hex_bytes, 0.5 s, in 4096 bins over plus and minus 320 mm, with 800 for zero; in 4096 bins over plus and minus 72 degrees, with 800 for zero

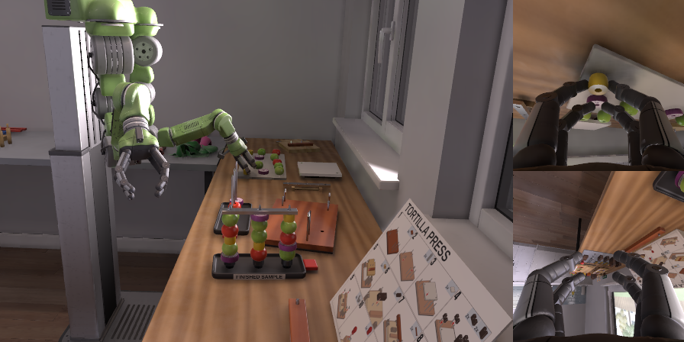R -246 338 945, 25 72 -65, 93 0 36, 44, tips 18 -30 147, 18 30 147, -18 30 146, -18 -30 147. L -17 544 1827, 49 85 20, -37 0 93, 25, tips 19 20 146, 18 -21 146, -18 -12 144, -18 12 144. Base. Camera 585, 1 29 96, 100 -2 0

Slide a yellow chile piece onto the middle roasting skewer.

800800800800800800A6080080080080080080080080080080080080075571361A8277FD840EC9800800800800800800800800800800800800800800800
